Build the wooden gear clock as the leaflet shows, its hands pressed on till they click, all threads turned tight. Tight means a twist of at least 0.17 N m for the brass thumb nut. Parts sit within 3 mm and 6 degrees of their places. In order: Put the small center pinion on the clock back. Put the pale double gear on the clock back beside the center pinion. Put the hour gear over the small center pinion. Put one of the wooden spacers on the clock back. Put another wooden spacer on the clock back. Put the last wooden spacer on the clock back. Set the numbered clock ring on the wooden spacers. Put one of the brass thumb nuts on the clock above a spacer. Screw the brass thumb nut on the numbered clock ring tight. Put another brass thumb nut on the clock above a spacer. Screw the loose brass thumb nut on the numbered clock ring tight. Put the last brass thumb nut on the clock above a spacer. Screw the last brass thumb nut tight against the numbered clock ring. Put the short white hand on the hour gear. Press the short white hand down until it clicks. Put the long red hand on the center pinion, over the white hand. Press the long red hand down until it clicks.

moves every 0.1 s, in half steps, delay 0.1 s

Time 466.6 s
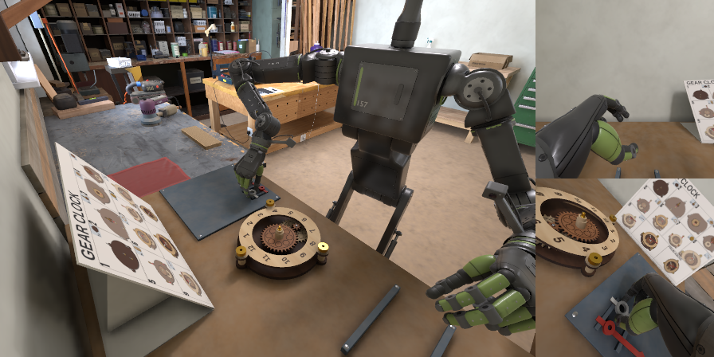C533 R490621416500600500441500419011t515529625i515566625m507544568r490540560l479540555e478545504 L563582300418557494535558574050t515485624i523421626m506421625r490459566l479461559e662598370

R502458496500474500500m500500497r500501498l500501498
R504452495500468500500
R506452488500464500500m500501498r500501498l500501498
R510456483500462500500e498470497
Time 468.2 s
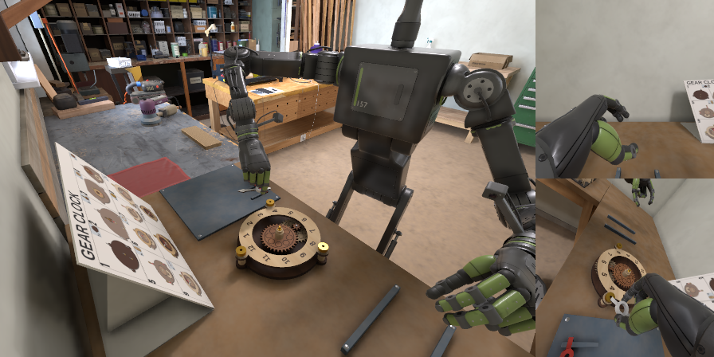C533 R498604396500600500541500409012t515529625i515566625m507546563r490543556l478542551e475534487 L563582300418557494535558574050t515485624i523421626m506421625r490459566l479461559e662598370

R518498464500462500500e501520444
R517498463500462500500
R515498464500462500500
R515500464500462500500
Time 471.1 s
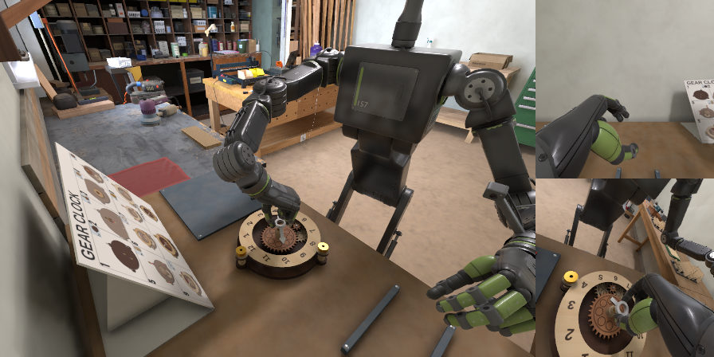C533 R510607365500600500596500527012t515529625i515566625m507546563r490543556l478542551e503547425 L563582300418557494535558574050t515485624i523421626m506421625r490459566l479461559e662598370

hold
hold
R501500504
R502504506
R500504507497502500500
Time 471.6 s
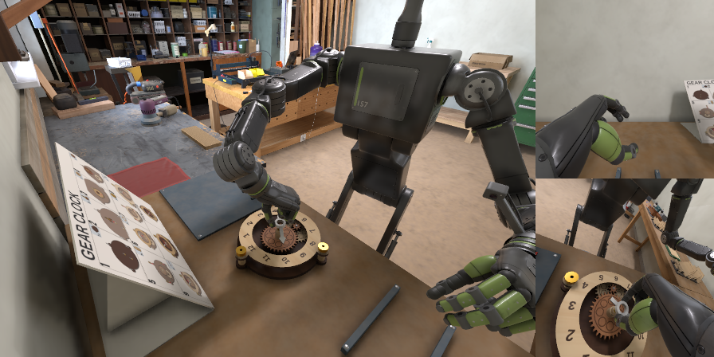C533 R510608365500600501596500527012t515529625i515566625m507546563r490543556l478542551e503547426 L563582300418557494535558574050t515485624i523421626m506421625r490459566l479461559e662598370

R500502507
R499500506
hold
hold
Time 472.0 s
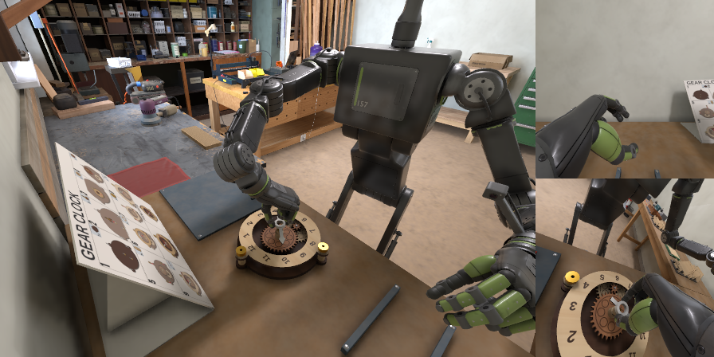C533 R510608366500600499597500526012t515529625i515566625m507546563r490543556l478542551e502547427 L563582300418557494535558574050t515485624i523421626m506421625r490459566l479461559e662598370

R502498503
hold
R502500503
R501502502
R500504503
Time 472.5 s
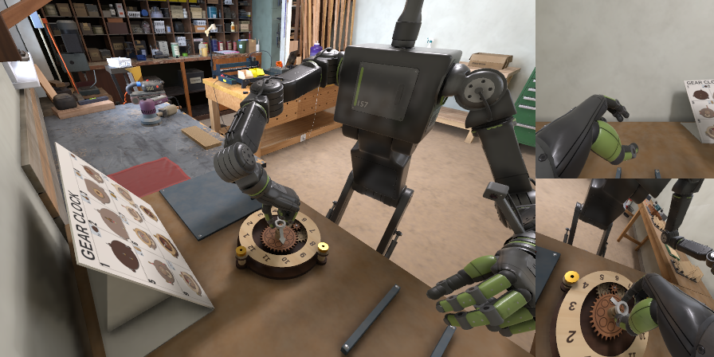C533 R510609365500600499597500526012t515529625i515566625m507546563r490543556l478542551e502548427 L563582300418557494535558574050t515485624i523421626m506421625r490459566l479461559e662598370

hold
R501502504
R501502504498500501500
R501506504
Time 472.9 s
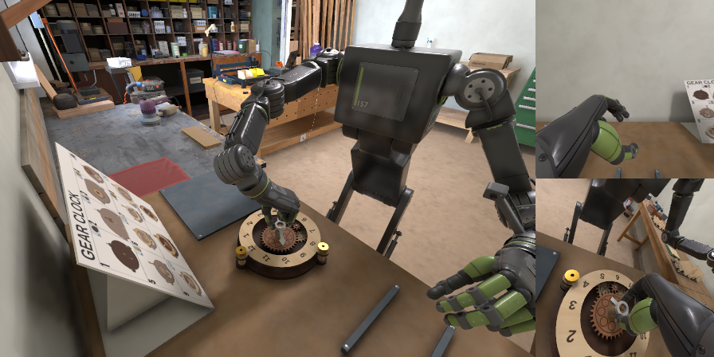C533 R510610365500600499597500526012t515529625i515566625m507546563r490543556l478542551e502548427 L563582300418557494535558574050t515485624i523421626m506421625r490459566l479461559e662598370

R501506504e504498492
R500508503
R501506502
R502508503
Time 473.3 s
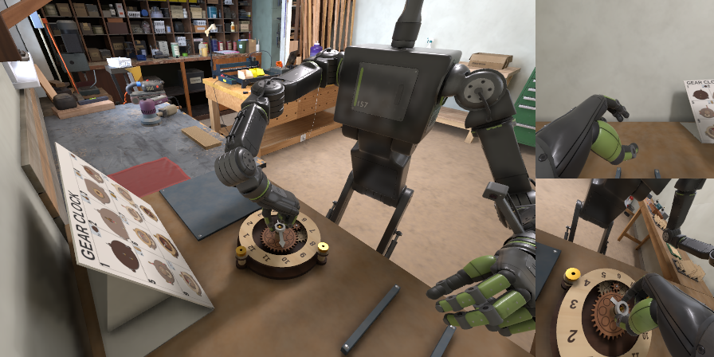C533 R510612365500600499597501526012t515529625i515566625m507546563r490543556l478542551e503548426 L563582300418557494535558574050t515485624i523421626m506421625r490459566l479461559e662598370

R501508504
R499508506
R501494504
hold
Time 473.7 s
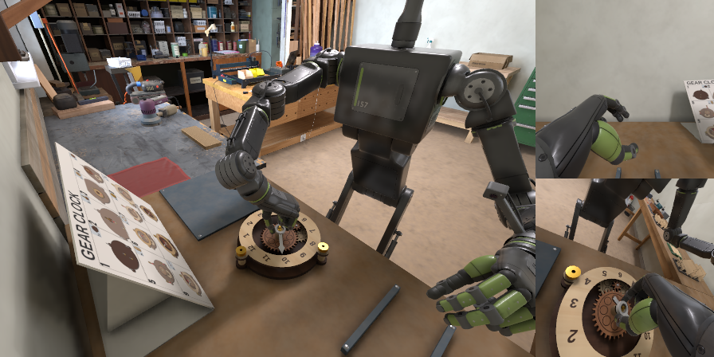C533 R510613365500600499597501526012t515529625i515566625m507546563r490543556l478542551e503549426 L563582300418557494535558574050t515485624i523421626m506421625r490459566l479461559e662598370

R500492503
hold
hold
hold
R499498506498500497500
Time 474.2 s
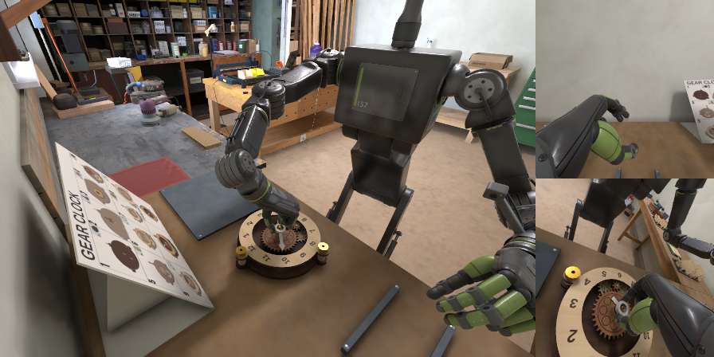C533 R510612365500600499597501526012t515529625i515566625m507546563r490543556l478542551e503549426 L563582300418557494535558574050t515485624i523421626m506421625r490459566l479461559e662598370

R498498507491500494500
R499500508486500491500
R499500508484500489500
R498500507490500493500
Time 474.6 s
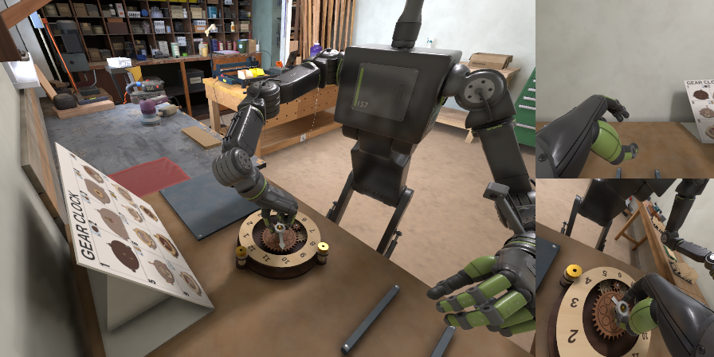C533 R510613366506599491596497526012t515529625i515566625m507546563r490543556l478542551e498550431 L563582300418557494535558574050t515485624i523421626m506421625r490459566l479461559e662598370

R498502504495500496500
R501504502
R502504503
R501502504
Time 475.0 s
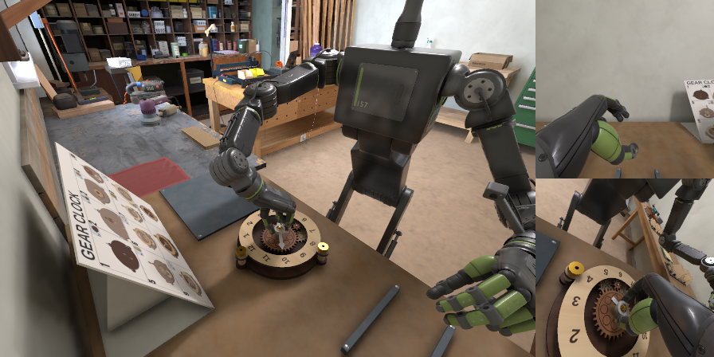C533 R510614366507599488596496526012t515529625i515566625m507546563r490543556l478542551e498551432 L563582300418557494535558574050t515485624i523421626m506421625r490459566l479461559e662598370

hold
hold
hold
hold
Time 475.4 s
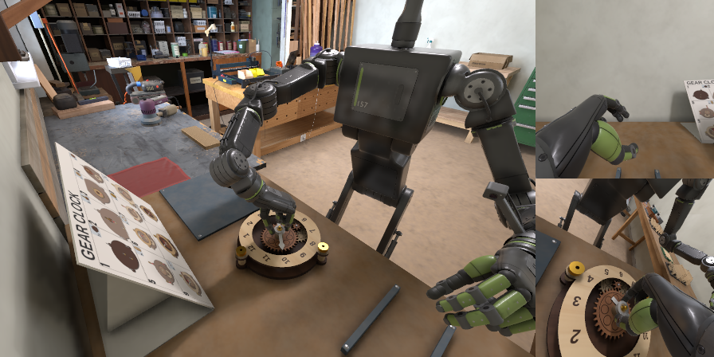C533 R510614366507599488596496526012t515529625i515566625m507546563r490543556l478542551e497551432 L563582300418557494535558574050t515485624i523421626m506421625r490459566l479461559e662598370

Rt501506499i501494499
Rt500501500i500499500
Rt500498500i500502500
Rt500496500i500504500
Rt500493500i500505500m500499503r500499502l500499501
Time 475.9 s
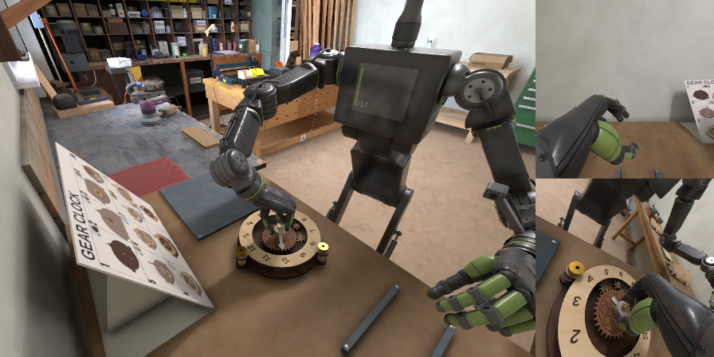C533 R510614366507599488596496526014t515528625i515568625m507546563r490543556l478542551e497551432 L563582300418557494535558574050t515485624i523421626m506421625r490459566l479461559e662598370

Rm500499506r500497503l501497503
Rt500497500i500501500r500498506l501498505
Rm500500506r500499504
R501494502504500502500m500499505l500500502
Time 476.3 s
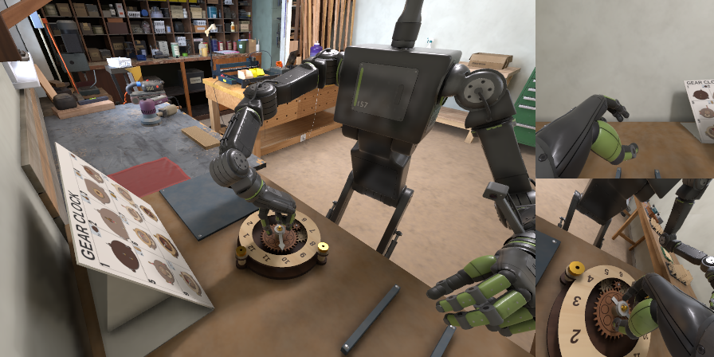C533 R510614366507599488596496526022t515521625i515572625m507544568r490540561l479539555e498551432 L563582300418557494535558574050t515485624i523421626m506421625r490459566l479461559e662598370

R503486500510500507500m500499505r500500502l500500502
R506480501516500511500
R506480501516500511500r500500502
R504484502510500507500r500500502l500500502
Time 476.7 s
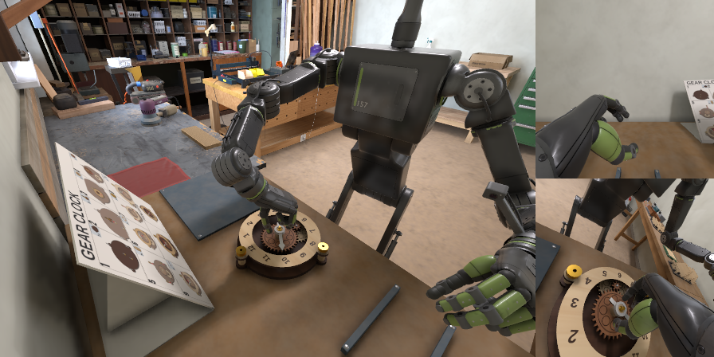C533 R510611366502600497597499526021t515521625i515572625m507543574r490541563l478539557e502549427 L563582300418557494535558574050t515485624i523421626m506421625r490459566l479461559e662598370

Rr500500502
Rr500500502
R500498503500500500500t500507500i499494500l501500501
Rt500514500i500488500
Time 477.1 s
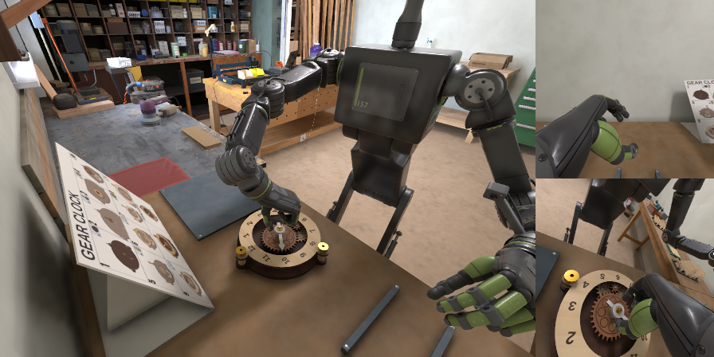C533 R510610365500600500597500526021t515522625i515572626m507543574r490540565l478539559e502548426 L563582300418557494535558574050t515485624i523421626m506421625r490459566l479461559e662598370

Ri501488500
Rt501506499i501495499m499500499l500500499
Rt500503500i500497500m499500500l499500500
Rt500504499i500495499l500500499
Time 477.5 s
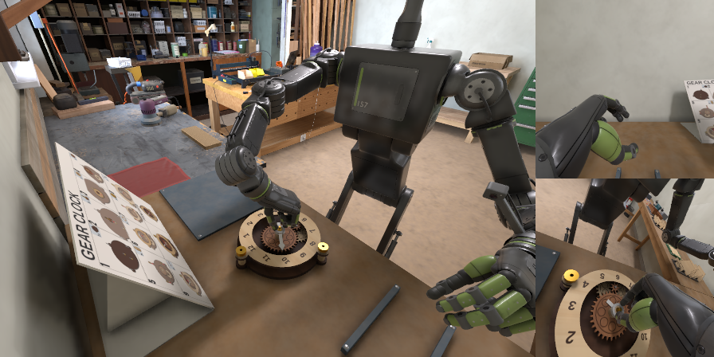C533 R510610365500600500597500526002t515534624i516560625m506543574r490540566l479539559e503548426 L563582300418557494535558574050t515485624i523421626m506421625r490459566l479461559e662598370

Rt500508498i501491498m500500497r500500497l500501498
Rt500499500i500500501m500500501r499500500l501500500
Ri500503501m500500501r500500501
Rr500500502
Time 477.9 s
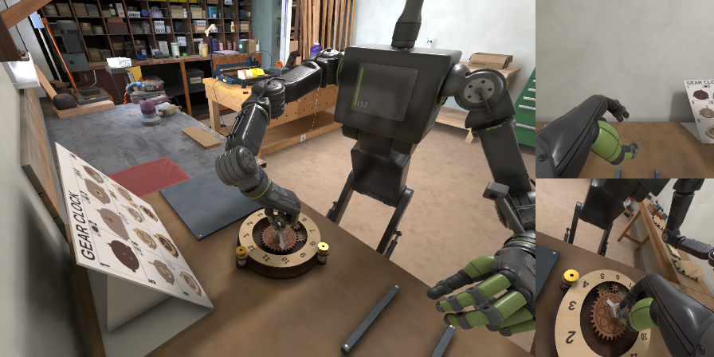C533 R510610365500600500597500526000t515536624i516557626m506543573r490540565l479539558e503548426 L563582300418557494535558574050t515485624i523421626m506421625r490459566l479461559e662598370

Rt500499500i500501500l500500501
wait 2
R501502504
R502508506
R502512506
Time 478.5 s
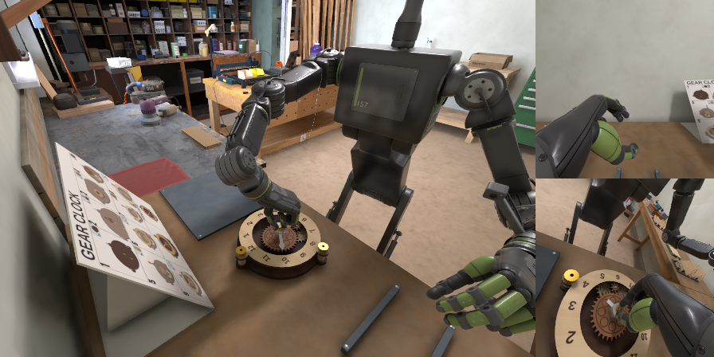C533 R510611365500600500597500526001t515535624i516558626m506543574r490540566l479539560e503548426 L563582300418557494535558574050t515485624i523421626m506421625r490459566l479461559e662598370

R501516504500496500500t500501500
R501518504500494500500
R501520504500494500500t500502500
Ri499501500
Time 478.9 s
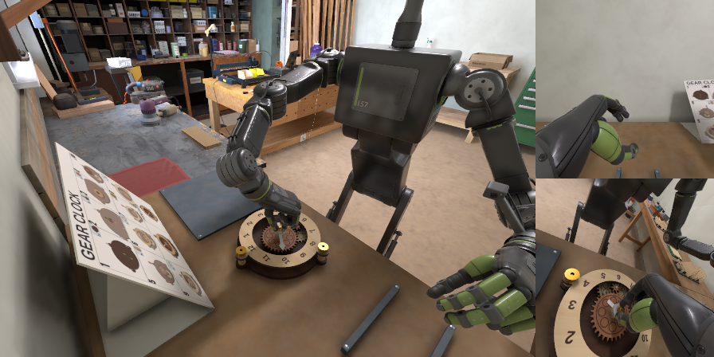C533 R511611365500600499596500528002t515534625i516558626m506543574r490540566l479539560e504549425 L564582300418557494535558574050t515485624i523421626m506421625r490459566l479461559e662598370

R498520504501496502500t500503500
hold
hold
hold
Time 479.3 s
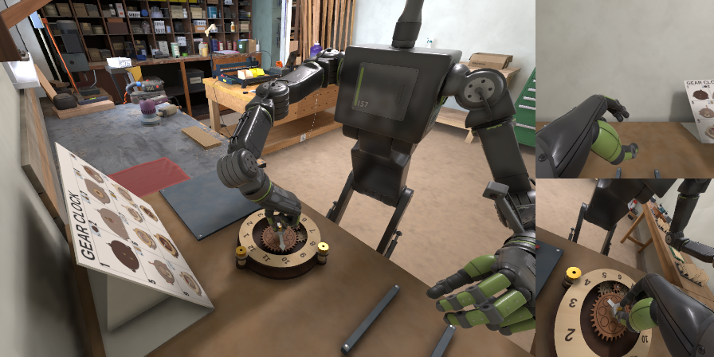C533 R511611365499600499595501530001t515535625i516559625m506544574r490540566l479539560e505549424 L564582300418557494535558574050t515485624i523421626m506421625r490459566l479461559e662598370

Rt500503499
hold
hold
hold
hold
hold
hold
Ri500499500
Rt500504499
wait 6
Rt500505498
hold
hold
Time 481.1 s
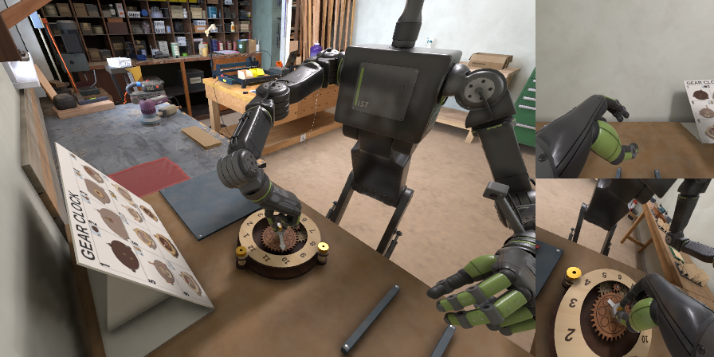C533 R511611365500600500595500531002t515534624i516559625m506544574r490540566l479539560e505549424 L564582300418557494535558574050t515485624i523421626m506421625r490459566l479461559e662598369

R499520506
hold
Rt500504499i500497499
Rt500507498i501493498m500500498r500500498l500500498
Rt501509498i502492498m500500497r500500497l501500497
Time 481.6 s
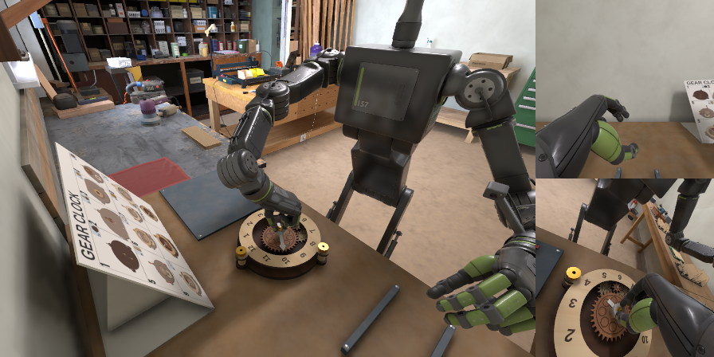C533 R511611365500600500595500531002t515534624i516558625m506544574r490540566l479539559e505549424 L564582300418557494535558574050t515485624i523421626m506421625r490459566l479461559e662598369

Ri501492498m500500497r500500497
Rm500500497r500500497l501501497
Rm500500497r500500497
Rt500508498i501494498m500500497r500500497l500500498
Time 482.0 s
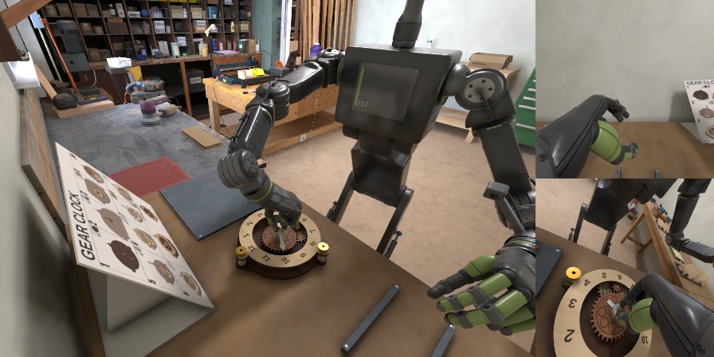C533 R511611365500600499595500531002t515533625i516557625m506544570r490540562l479540555e505549424 L564582300418557494535558574050t515485624i523421626m506421625r490459566l479461559e662598369

Rt501507498i501495498m500500497r500500497l500500498
Rm500500497
Rm500500497r500501498l500501499
Rt501509498i501493498l500501499
Ri501492498m500501498l500501499
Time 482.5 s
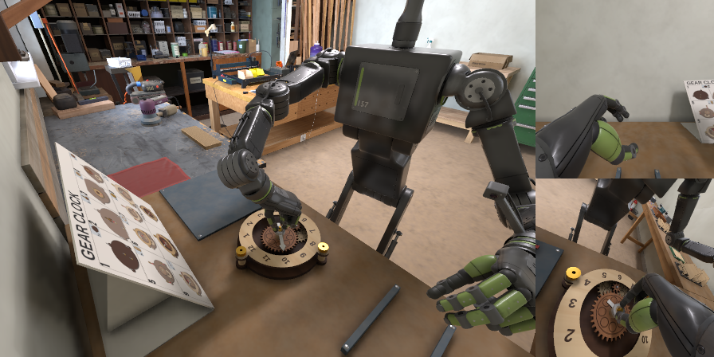C533 R511611365500600499595501531003t515534624i516558625m506544565r490541558l479541553e505549424 L564582300418557494535558574050t515485624i523421626m506421625r490459566l479461559e662598369

Rm500501498r499501498l500501499
Rl500501499
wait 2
Rt501508498i501494498r500501500
Rt501507498
Ri501495498m500499501
Rt501508498i501494498r500500501l501499501
Rt500509498i501492498l500499500
Rm500500499r500500499
Rl500501499
Ri501493498r500501499
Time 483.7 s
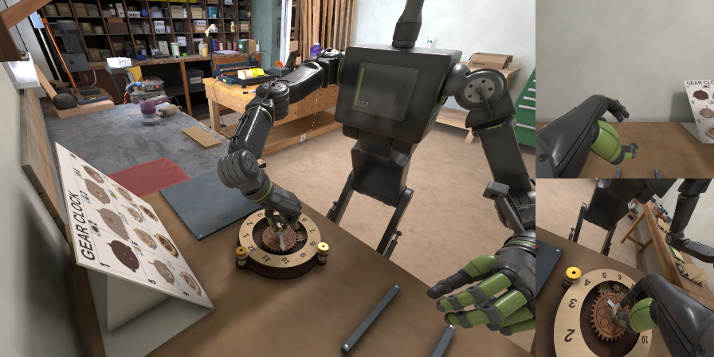C533 R511611365500600499595501531002t515534625i516558625m506544564r490542557l478541552e505549424 L564582300418557494535558574050t515485624i523421626m506421625r490459566l479461559e662598369

Rt501508498i501494498
Rt501506498i501495498r500500501l501499501
Rt501505499i501496499m500500502r500499502
Rm500500503r500499502l501499502
Rt501509498i501493498m500500501
Ri501492497m500500499r500500499l500501500
Ri501493498r500501498l500501499
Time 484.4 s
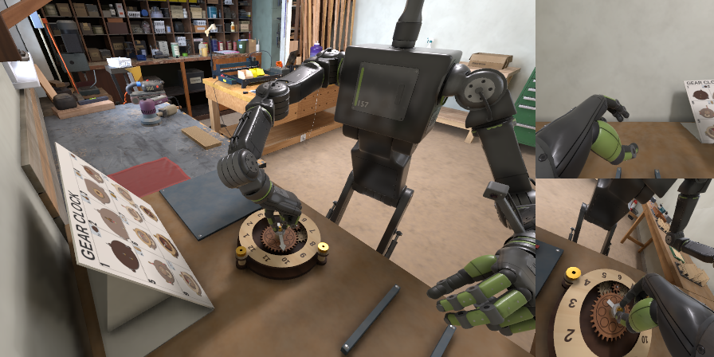C533 R511611365500600499595501531002t515534625i516558625m506544565r490542558l478541553e505549424 L564582300418557494535558574050t515485624i523421626m506421625r490459566l479461559e662598369

Rm500500498
Rt501509497i501492498l500500499
hold
hold
Rt501508498i501494498
Rt501509498i501493498
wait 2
Rr500500499
Rt501508498i501494498
hold
Rt501507498i501495498m500500501r500500501
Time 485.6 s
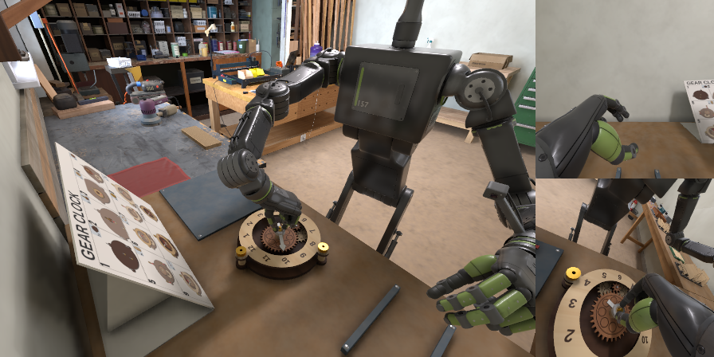C533 R511611365500600499595501531003t515533624i516558625m506544564r490543557l478542551e505549424 L564582300418557494535558574050t515485624i523421626m506421625r490459566l479461559e662598369

Rt501508498i501494498l501500501
Ri501493498
R500498503500500500500t501509498i501492498
R500500503m500500499r499500499l500500499
R501504504502502499500
R500502507500508500500t500506498i501494498
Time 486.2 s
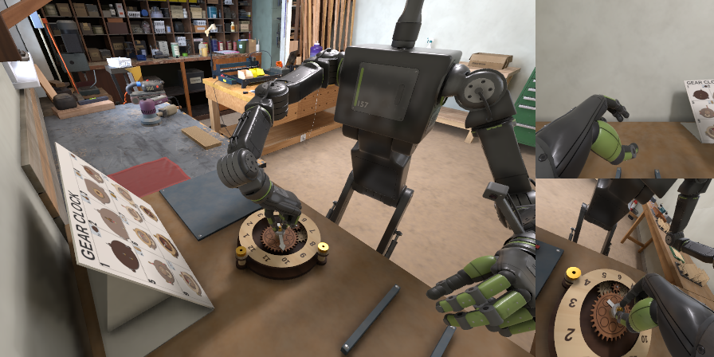C533 R511611365500600500595500530002t515534625i516558625m506544564r490543557l478542552e505549424 L563582300418557494535558574050t515485624i523421626m506421625r490459566l479461559e662598370

R500496507500514500500t501505498i501496498m500500501r500500501l500500501
R500490507500524500500t501504499i501497499m500500502r500499502l501499502
R500482507500534500500m500500503r500499503l501499503
R499478508500538500500t501508498i501493498r500500501l501499501
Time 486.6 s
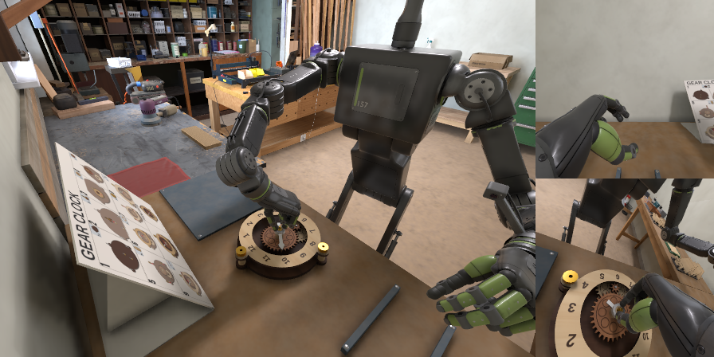C533 R511610365499600500599501517002t515534624i516558625m506544565r490542558l478541553e498548430 L563582300418557494535558574050t515485624i523421626m506421625r490459566l479461559e662598370

R500480510500538500500i500492498m500500501l500500499
R499482516500538500500t501504499i500496499m500500501r500500501l501500500e460486547
R497484522499538498500t500493501i499508501m500499503r500500502l501499503
R494488529499538498500t500487501i499514501m500500504r500499506l500499504
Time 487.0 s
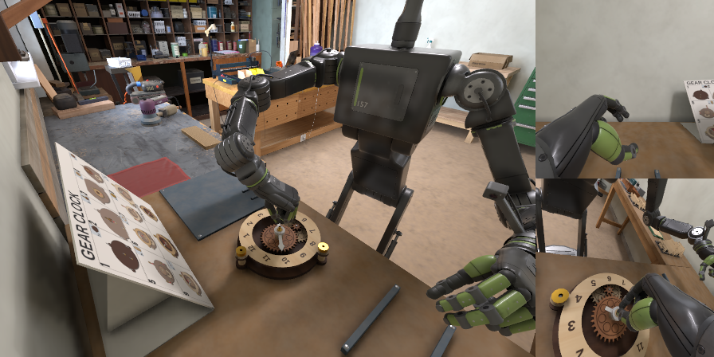C533 R510607368499600501599501489000t515539623i517553624m507544567r490542560l479540554e489546441 L563582300418557494535558574050t515485624i523421626m506421625r490459566l479461559e662598370

R492492536500540500500t500487501i499514501m500501504
R491494542500538500500m500501503r500498504l500500502
R492496543500538500500r500500502l500500502
R492498543500538500500m500500502r500500501
